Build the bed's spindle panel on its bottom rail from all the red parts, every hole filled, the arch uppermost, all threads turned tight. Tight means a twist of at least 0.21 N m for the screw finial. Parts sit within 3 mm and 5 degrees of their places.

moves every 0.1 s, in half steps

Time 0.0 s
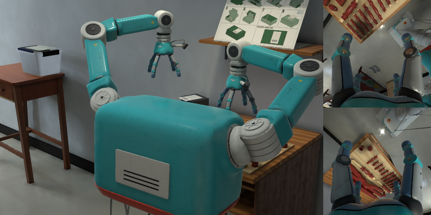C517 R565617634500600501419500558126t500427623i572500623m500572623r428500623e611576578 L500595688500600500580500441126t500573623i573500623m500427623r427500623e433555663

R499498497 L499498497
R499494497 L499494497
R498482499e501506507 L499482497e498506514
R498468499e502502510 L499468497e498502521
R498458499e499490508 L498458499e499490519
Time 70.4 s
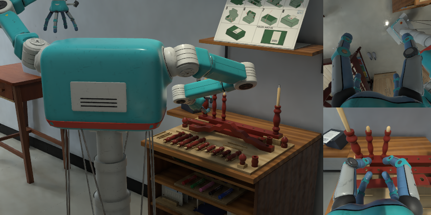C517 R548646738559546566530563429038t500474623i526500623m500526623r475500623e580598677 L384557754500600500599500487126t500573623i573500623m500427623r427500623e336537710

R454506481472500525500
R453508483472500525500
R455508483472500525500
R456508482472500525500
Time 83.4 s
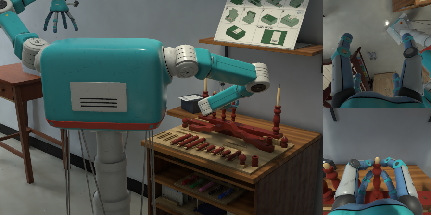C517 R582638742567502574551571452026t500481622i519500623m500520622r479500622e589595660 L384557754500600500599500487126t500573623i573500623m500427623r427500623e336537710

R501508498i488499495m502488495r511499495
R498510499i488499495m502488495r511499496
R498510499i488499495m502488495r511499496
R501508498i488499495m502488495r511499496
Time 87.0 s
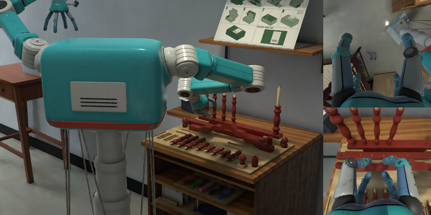C517 R548648726549567556521554418038t500474623i525500623m500526623r474500623e586598665 L384557753500600500599500487126t500573623i573500623m500427623r427500623e336537710

R452508486472502525500
R452510484472502525500
R454510485472500525500
R458512487472500525500
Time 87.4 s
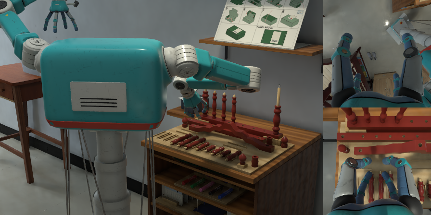C517 R537651723535585540512538408038t500474623i525500623m500526623r474500623e584599670 L384557754500600500599500487126t500573623i573500623m500427623r427500623e336537710

R462516488472500525500
R463520489472500525500
R471526492472500525500
R479530493474500526500
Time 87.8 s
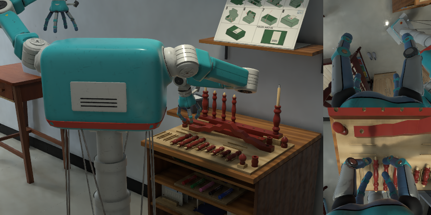C517 R529656721518596521506520402038t500474623i525500623m500526623r474500623e582601672 L384557754500600500599500487126t500573623i573500623m500427623r427500623e336537710

R489536495475500524500
R496540498476500522500
R500532500482500516500
R500522500488500512500
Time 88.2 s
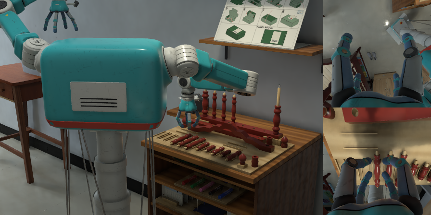C517 R527664720503600505505505400038t500474623i525500623m500526623r474500623e581604671 L384557754500600500599500487126t500573623i573500623m500427623r427500623e336537710

R501510498
R501502498
hold
hold
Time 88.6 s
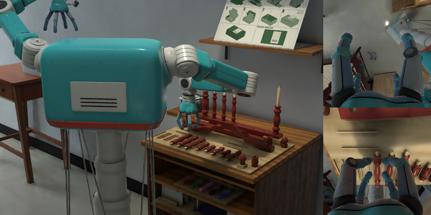C517 R527666720499600501504501400038t500474623i525500623m500526623r474500623e581604670 L384557754500600500599500487126t500573623i573500623m500427623r427500623e336537710

R503514499
R503528499498500499500
R500532500
R500530500500498500500
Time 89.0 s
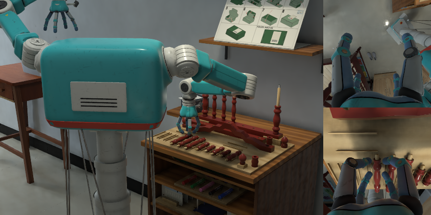C517 R528671720499600500504500400038t500474623i525500623m500526623r474500623e580607670 L384557753500600500599500487126t500573623i573500623m500427623r427500623e336537710

R501526498
R501520498
R501510498
R498502499
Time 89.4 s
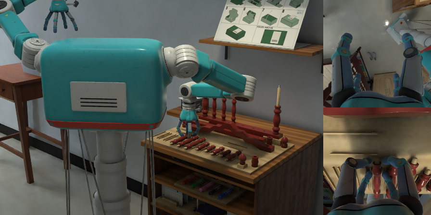C517 R527676720499600500505500400038t500474623i525500623m500526623r475500623e579608670 L384557753500600500599500487126t500573623i573500623m500427623r427500623e336537710

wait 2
Rt500503500i496500500m500496500r503500501
Rt500504500i495500500m500495500
Rt500504500r504500500
Rt500504500i495500500m500500499r505500500
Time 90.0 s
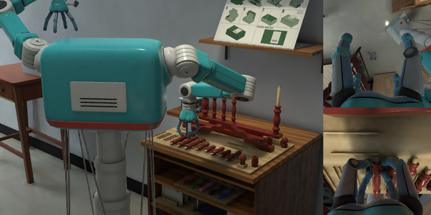C517 R527676720499600500505501400033t500478623i522500623m500524624r476500623e579609670 L384557753500600500599500487126t500573623i573500623m500427623r427500623e336537710

Rt500504500i495500500m500500499r505500500
Rt500502500i499500500r505500500
Rt500502498i494500497m500493498r505500498
Rt500507496i486500493m500486495r512500494
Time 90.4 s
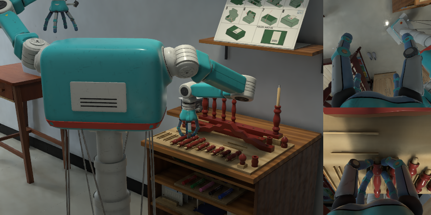C517 R527676720499600501505501400029t500480623i520500623m500522622r479500623e579609670 L384557753500600500599500487126t500573623i573500623m500427623r427500623e336537710

Rt500512494i479500489m500480491r518500491
Rt500512494r518500491
Rt500512495i482500491m500484493
R503496499
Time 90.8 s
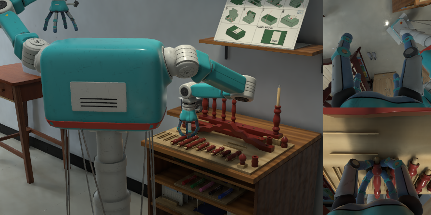C517 R527676720499600500505501400026t500481622i518500622m500520622r480500622e579609670 L384557753500600500599500487126t500573623i573500623m500427623r427500623e336537710

R503490499
R500482500t500509496i485500493m500487494r514500494
R498474499t500511495i483500492m500485493r516500493
R499460497t500507497i488499495m500489496r511499496
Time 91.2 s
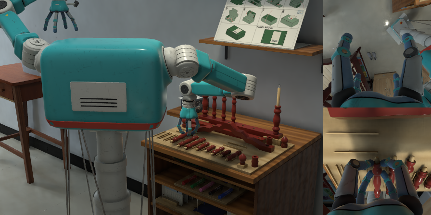C517 R528673720499600501505501400026t500481622i518500622m500520622r480500622e580607670 L384557754500600500599500487126t500573623i573500623m500427623r427500623e336537710

R501450498
R500450500i488499494r512499495
R500456500i487499494m500489495r512499495
R501474498
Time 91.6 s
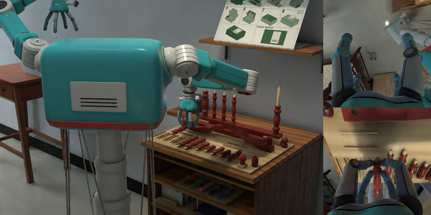C517 R528663720499600501505501400026t500481622i519500623m500520622r480500622e582603671 L384557754500600500599500487126t500573623i573500623m500427623r427500623e336537710

hold
hold
Ri488499494r512499495
R502494501501500498500i488499494r512499495
R514484504507500494500i488499494r512499495
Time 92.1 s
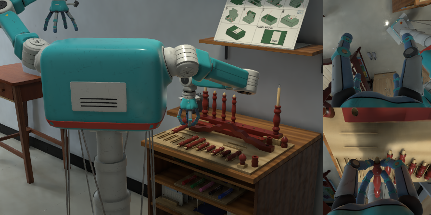C517 R528662720500600501505501400026t500481622i519500622m500520622r480500622e582602671 L384557754500600500599500487126t500573623i573500623m500427623r427500623e336537710

R528474510514500488500i488498494r512498495
R546462515520500482500i488498495r512498495
R559452520524500480500i488498495r512498495
R564446522527500477500i488498495r512498495
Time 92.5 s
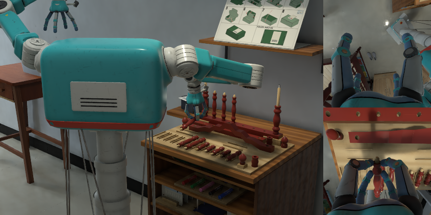C517 R537655724512598514506514401026t500481622i519500623m500520622r480500622e586596668 L384557754500600500599500487126t500573623i573500623m500427623r427500623e336537710

R566444523528500475500i488498494r512498495
R566446523528502475500i487498494r512498495
R565450521528502475500i487498494r512498495
R562456517529500473500i488498495r512498495
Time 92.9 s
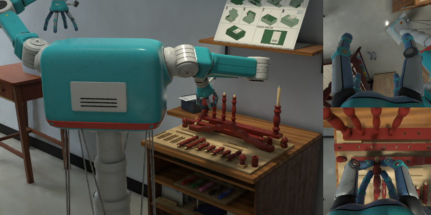C517 R554643730532588536510535407026t500481622i519500622m500520622r480500622e590587663 L384557754500600500599500487126t500573623i573500623m500427623r427500623e336537710

R561462515530500474500i488498495r512498495
R559466514530500476500i488497495r512497495
R557470513528500475500i488497494r512497495
R556472510528500475500i488497494r512497495
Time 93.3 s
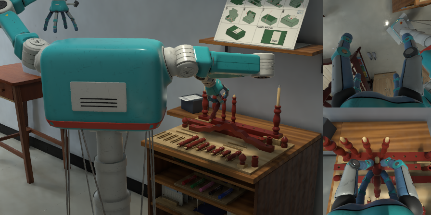C517 R567635734547570553518551416026t500481622i519500623m500520622r480500622e593583657 L384557753500600500599500487126t500573623i573500623m500427623r427500623e336537710

R553476509528500475500i488497494r512497495
R552482506529500473500i488497495r512497495
R550486504530500474500i488497495r512497495
R548492500530500476500i488497495r512497495
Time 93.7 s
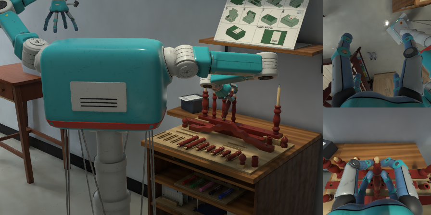C517 R579632736559547566529564429026t500481622i519500623m500520622r480500622e594582651 L384557754500600500599500487126t500573623i573500623m500427623r427500623e336537710

R545498497528500475500i488497494r512497495
R541504495528500475500i488497494r512497495
R538510492530500476500i488497494r512497495
R535512489528500475500i488497495r512497495
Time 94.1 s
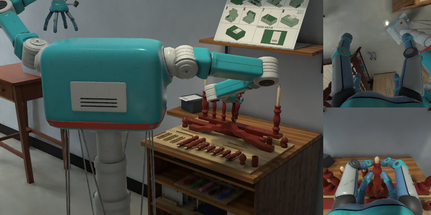C517 R588633735565520573542571443026t500481622i519500622m500520622r480500622e594587647 L384557754500600500599500487126t500573623i573500623m500427623r427500623e336537710

R531512489525500476500t500508497i488497495r512497495
R525508493520500482500i488497495r512497495
R518506494515500489500t500508496i488497494r512497495
R508502497509500493500i488497494r512497495
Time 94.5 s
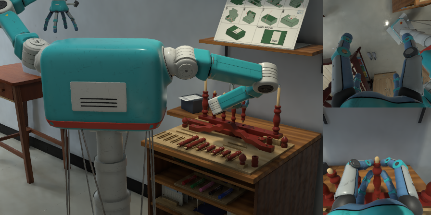C517 R593635733567502574550573453026t500481622i519500622m500520622r480500622e594592645 L384557754500600500599500487126t500573623i573500623m500427623r427500623e336537710

Ri488497494r512497495
R501496498i488497495r512497495
Ri488497495r512497495
Ri488497495r512497495
Ri488496494r512496495
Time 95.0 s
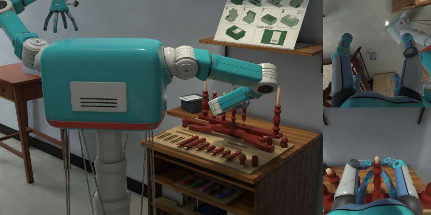C517 R593635733567501574551572453026t500481622i519500623m500520622r480500622e593593645 L384557753500600500599500487126t500573623i573500623m500427623r427500623e336537710

R499500497i488496494r512496495
R499504497i488496494r512496495
R499508497i488496495r512496495
R499510497i488496495r512496495
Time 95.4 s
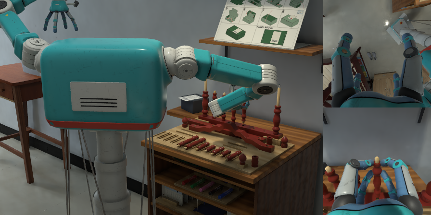C517 R593636733567501574551572453026t500481622i519500622m500520622r480500622e593594645 L384557753500600500599500487126t500573623i573500623m500427623r427500623e336537710

R499510497i488496495r512496495
R501508498i488496494r512496495
R501508498i488496494r511496495
R499508497i488496494r511496495
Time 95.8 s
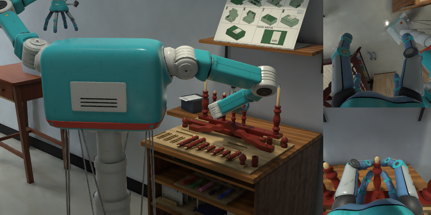C517 R593639733567502574551572453026t500481622i519500622m500520622r480500622e593596645 L384557753500600500599500487126t500573623i573500623m500427623r427500623e336537710

R498508499i488496495r512496495
R500508500t500509496i488496495m500490495r512496495
R500510500i488496495r512496495
R499508497i488496495r512496495
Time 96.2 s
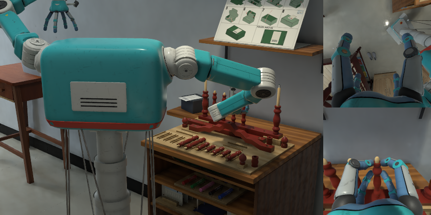C517 R593641733567501574551572453026t500481622i519500623m500520622r480500622e592597646 L384557754500600500599500487126t500573623i573500623m500427623r427500623e336537710

R499506497i488496495r511496495
Ri488496495r511496495
Ri487496494r511496495
Rt500510496i485496493m500488495r513496494
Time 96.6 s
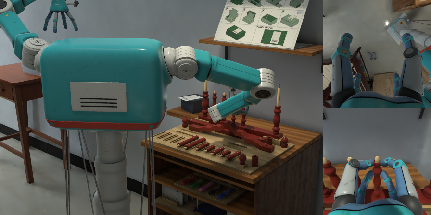C517 R593642733567501574551572453025t500481622i519500623m500520622r480500622e592598646 L384557753500600500599500487126t500573623i573500623m500427623r427500623e336537710

Rt500511495i483496492m500486494r515496493
Rt500505498i491498497m500493497r508498497
Rt500499500i501500500m500501500r499500500
Rt500498500i502500500m500502500r498500500
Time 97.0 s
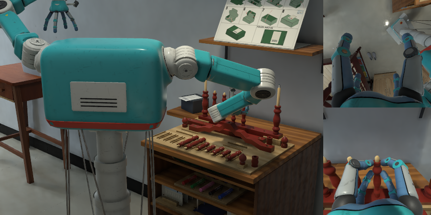C517 R593642733567501574551572453026t500481622i520500623m500520622r480500622e592598646 L384557753500600500599500487126t500573623i573500623m500427623r427500623e336537710

Rt500497500i503500500m500503500r496500500
Rt500496500i503500499m500504500r495500500
Rt500493501i508500500m500507501r493500501
Rt500493501r494500501
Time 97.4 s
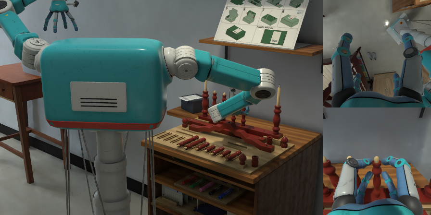C517 R593642733567502574551572453037t500475623i525500623m500525622r475500622e592598646 L384557753500600500599500487126t500573623i573500623m500427623r427500623e336537710

hold
hold
Rm500502500r498500500
hold
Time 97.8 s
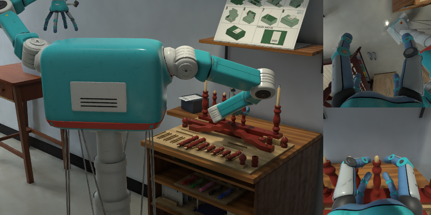C517 R593642733567502574550572453043t500472623i529500623m500528623r472500623e592598646 L384557753500600500599500487126t500573623i573500623m500427623r427500623e336537710

hold
R487494484t500502500i497500500m500498500r502500500
R470494468497500501500t500507498i491500497m500491498r509500497
R452496458491500507500t500502500i498500500m500499500r502500500
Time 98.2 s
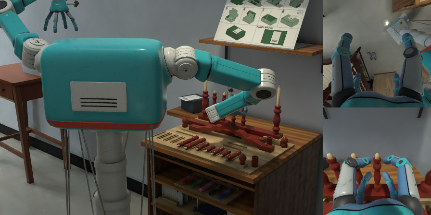C517 R588642729567504574550572452037t500475622i525500622m500525622r475500622e592598645 L384557754500600500599500487126t500573623i573500623m500427623r427500623e336537710

R441498460483500515500t500506498i491500497m500492498r509500498
R441502471478500521500t500498501i502500502m500502502r498500502
R443506481473500523500i502500501m500501501
R447508487473500523500
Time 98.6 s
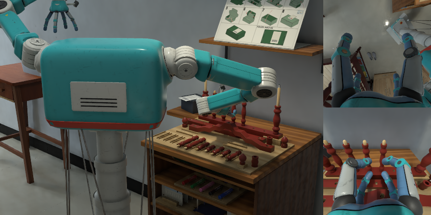C517 R576644723564527572539569439037t500475623i524500623m500525623r475500623e593597644 L384557753500600500599500487126t500573623i573500623m500427623r427500623e336537710

R449508487472500525500
R449506487472500525500
R447506487472500525500
R449508487472500525500
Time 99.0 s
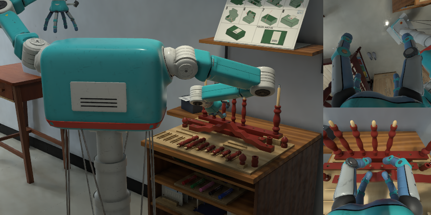C517 R564646720556553564527561426038t500474623i526500623m500525623r474500623e592596647 L384557753500600500599500487126t500573623i573500623m500427623r427500623e336537710

R449508487472500525500
R448508489472500525500
R449508487472500525500
R451508488473500523500
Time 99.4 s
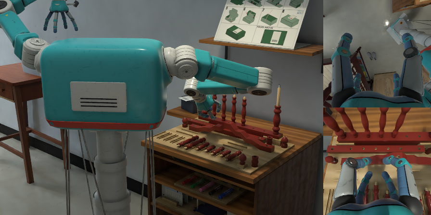C517 R553649717544574550516549414038t500474623i526500623m500525623r474500623e591597653 L384557754500600500599500487126t500573623i573500623m500427623r427500623e336537710

R451508488472500525500
R453510489472500525500
R454512490472500525500
R456516490470500524500
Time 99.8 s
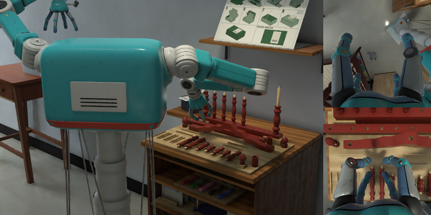C517 R543652715531588536510534407038t500474623i526500623m500525623r474500623e589599658 L384557753500600500599500487126t500573623i573500623m500427623r427500623e336537710

R460518492472498525500
R468524493472500525500
R476530494472500525500
R488536497475500524500
